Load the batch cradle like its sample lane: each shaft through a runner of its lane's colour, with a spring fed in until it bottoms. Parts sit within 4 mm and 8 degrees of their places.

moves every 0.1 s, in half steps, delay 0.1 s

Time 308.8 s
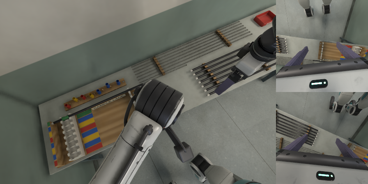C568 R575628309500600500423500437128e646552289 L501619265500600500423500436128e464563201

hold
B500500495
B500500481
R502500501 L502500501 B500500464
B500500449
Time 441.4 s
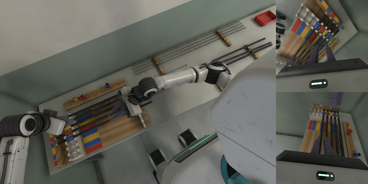C568 R453666288429565472460497592017e573637329 L404655284495595529404488525028e420596190

R593500585514500504500 L468538575539474485500
R595502589514500504500 L467536572538476486500
R594502586515500503500 L471530562534478489500
R594504586517500504500 L477526554528480490500
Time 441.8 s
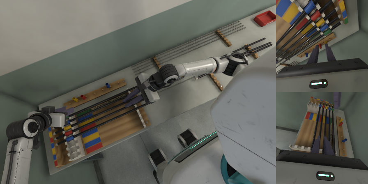C568 R473666307427565479461486591017e598636335 L397664299497585553400494504028e419601191

R594504586516500505500 L481530543522486493500e498508513
R595502589514500504500 L486540532512492496500
R593502588515500503500 L490540519506496499500
R593502588515500503500 L495532511
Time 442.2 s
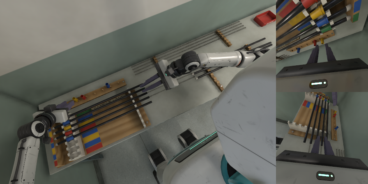C568 R494666326425564488463473589017e622632333 L393671308496577563400500494028e418604196

R594502586515500503500 L497518505
R594502586517500504500 L501506503
R593502588516500505500
R593502588514500504500
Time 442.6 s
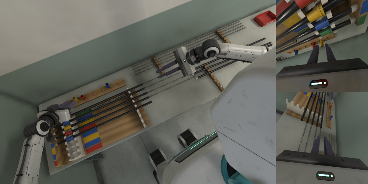C568 R515666345423563495464462585017e642626326 L393675309496577564400500494028e418604197

R594502586515500503500
R594502586517500504500
R593500585517502504500
R588500581516502505500
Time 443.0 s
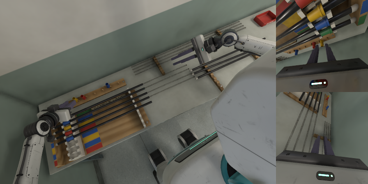C568 R537667365420560503466451580017e652621319 L393675309496577564400500494028e418604197

R572510569512500503500
R550524552511500502500e505498496
R524538530
R496550509503500499500
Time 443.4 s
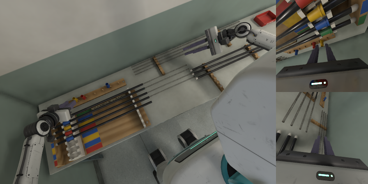C568 R551670379419558509468443576017e654621317 L393675309496577564400500494028e418604197

R483550496
R484538495
R491522496
hold
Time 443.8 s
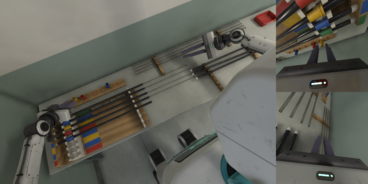C568 R548679378419558509467443575017e652625318 L393675309496577564400500494028e418604197

hold
hold
hold
hold
R486508503502500501497 L500512507
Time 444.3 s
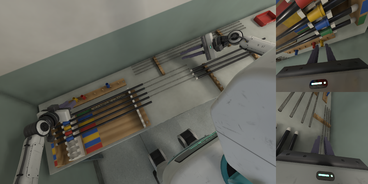C568 R548680378419558509467443575017e652625318 L393675309496577564400500494028e418604197

R472518506 L497524515501500498500
R468520505 L497530519
R475518502 L498528518
R480516501 L500524514
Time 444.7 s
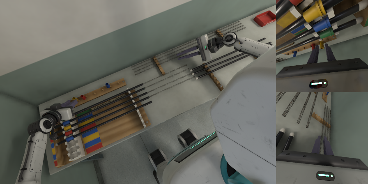C568 R542683379419557509467442575014e648629320 L392681313497577564400501494028e418607201

R482512502 L498522513
R489506502 L498518511
R497502501 L500514507
L501506506
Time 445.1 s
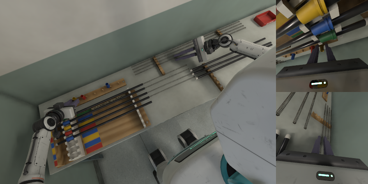C568 R539685380419557509468442575014e646631321 L392685315497577564400500494028e418609205

hold
hold
R500500500500500500495 L499500502500500500484
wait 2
R500500500500500500497
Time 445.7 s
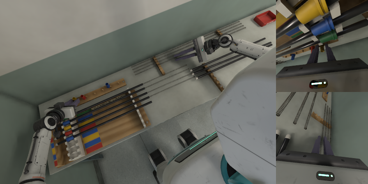C568 R539685379419557509468442575008e646631321 L392685315497577564400501494019e418609205

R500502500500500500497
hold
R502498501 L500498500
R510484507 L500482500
